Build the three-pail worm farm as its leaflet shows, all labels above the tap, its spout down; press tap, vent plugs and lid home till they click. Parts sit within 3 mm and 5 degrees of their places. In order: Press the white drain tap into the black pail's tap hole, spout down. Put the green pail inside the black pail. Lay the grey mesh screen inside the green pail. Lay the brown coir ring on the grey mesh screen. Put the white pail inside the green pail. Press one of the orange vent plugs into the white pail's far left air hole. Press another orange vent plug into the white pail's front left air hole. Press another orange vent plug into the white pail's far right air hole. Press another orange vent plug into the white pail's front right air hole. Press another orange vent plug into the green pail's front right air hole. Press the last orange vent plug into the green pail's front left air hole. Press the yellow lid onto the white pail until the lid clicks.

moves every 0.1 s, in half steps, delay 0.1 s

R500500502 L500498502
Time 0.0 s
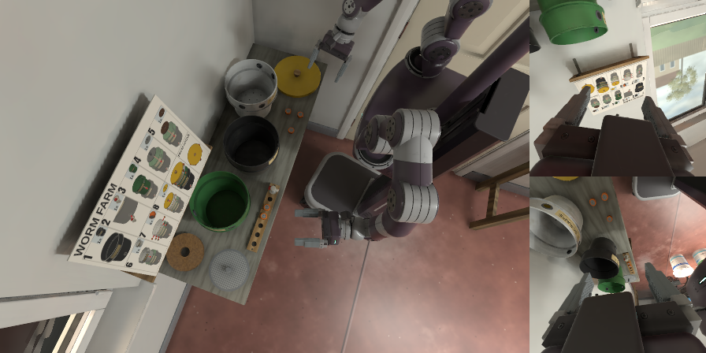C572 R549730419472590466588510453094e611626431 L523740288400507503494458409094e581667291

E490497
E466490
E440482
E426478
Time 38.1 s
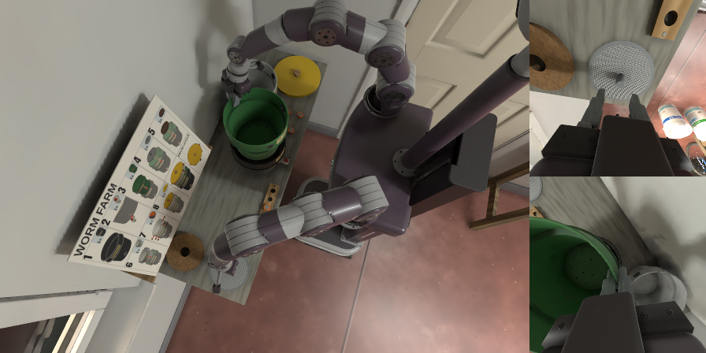C572 R470746399482597483431500572008e539652400 L462807258495599487594500466045e490684275

R506576500
R504576501
R504572501
R504554501
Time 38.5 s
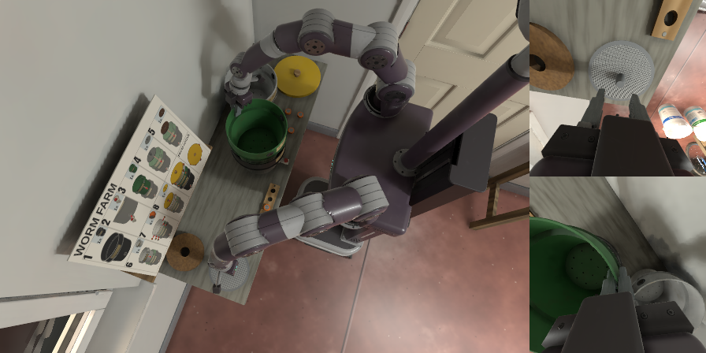C572 R471765399482597482431500572008e533665401 L462807258495599487594500466045e490684275

R504538501499500498500
R504524501
R504518501
R504510501
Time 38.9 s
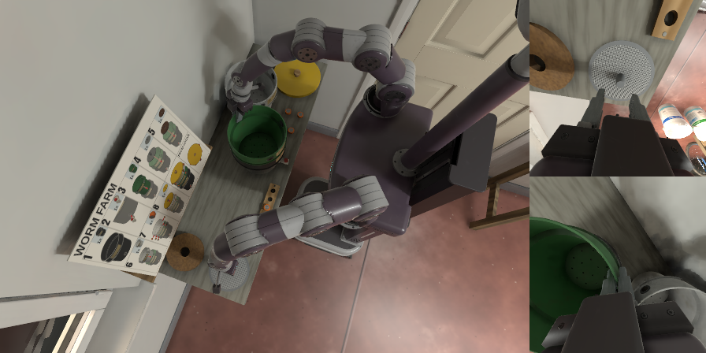C572 R471774399482597483431500572008e531670401 L462807258495599487594500466045e490684275

hold
hold
R503502501500500500522 L498494501
R503494501 L496492499500498500500
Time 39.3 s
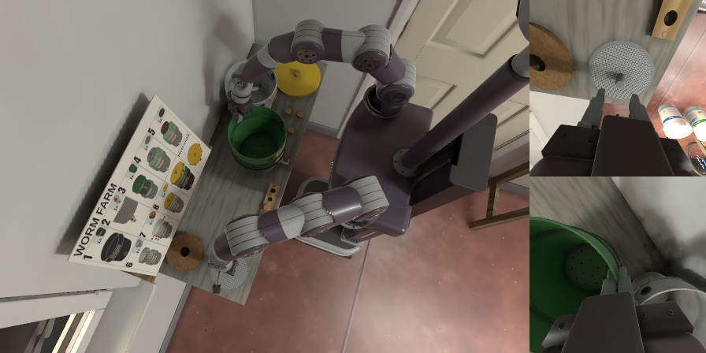C572 R471775399482597483431500572009e530670401 L462807258495599487594500466045e490684275

R503448501
R505404509499500503500
R511408530499506503500
R513436559498514505500
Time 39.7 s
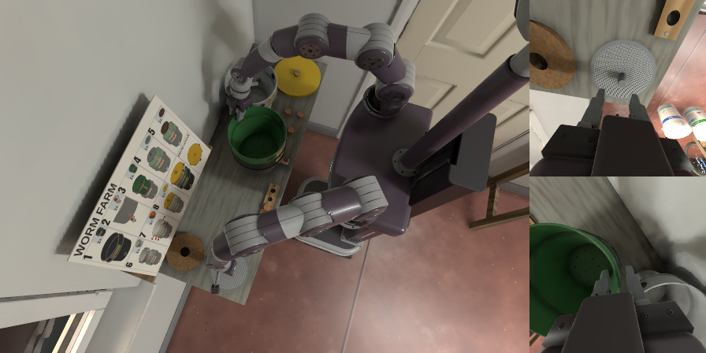C572 R471762400481597483431499573030e536659402 L461806258495599487594500467045e490684275

R511478590496520508500
R513510612496524508500
R513524619497528510500
R513526619498528511500
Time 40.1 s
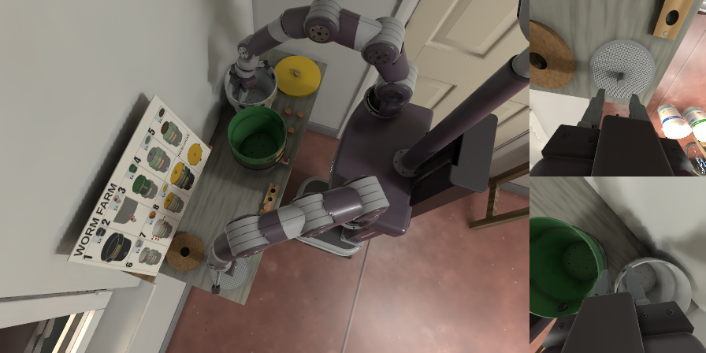C572 R473758417474595484442498581030e539659410 L462806258495599487594500467045e490684275

R515524616496526512500
R515522618496526512500
R515524618494528513500
R516526620494528513500
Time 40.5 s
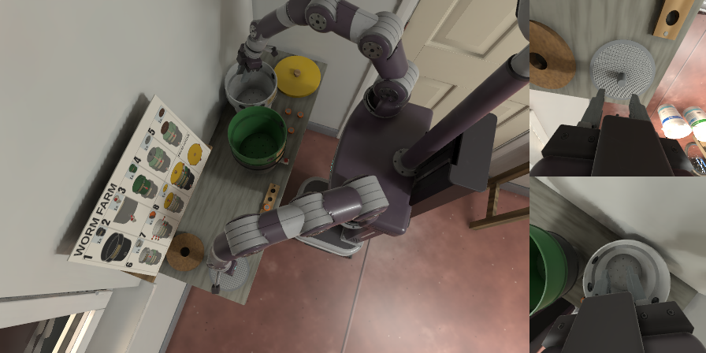C572 R475764443463592487460497591030e542665424 L462806258495599487594500467045e490684275

R513524619493526511500
R512522610493524511500
R510514569496516508500
R506502521499506504500 L502498499
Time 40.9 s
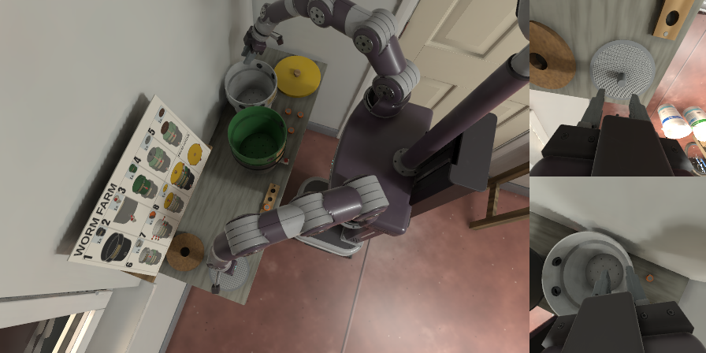C572 R478770471453587489480501598030e547678439 L462806258495599487594500467045e490684275

hold
R501496497
hold
hold
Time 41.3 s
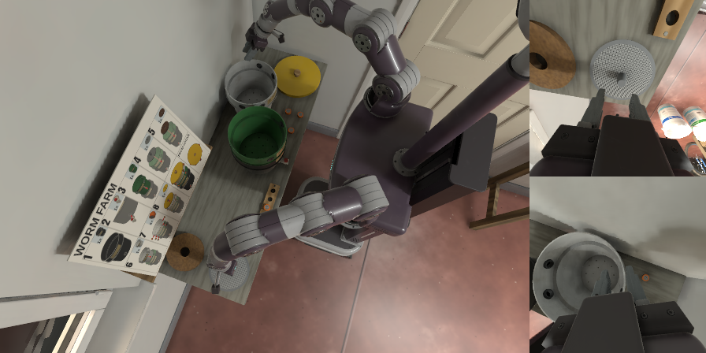C572 R478770471451587490481501598030e547678439 L462806257495599487594500467045e490684275

R503500501
R502500499
hold
R502498499
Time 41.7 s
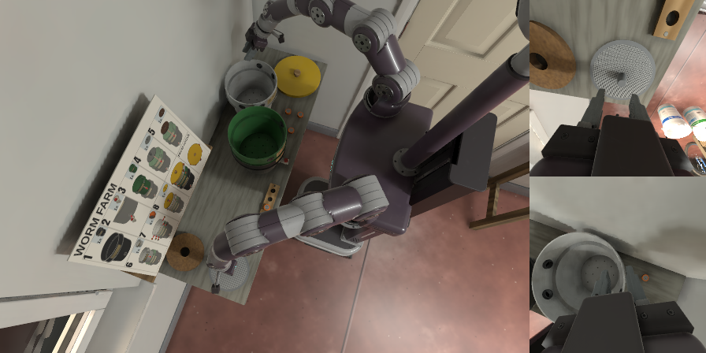C572 R478770472451587490481501598030e547678439 L462806258495599487594500467045e490684275

hold
hold
L508524499
L512552498
L510558498
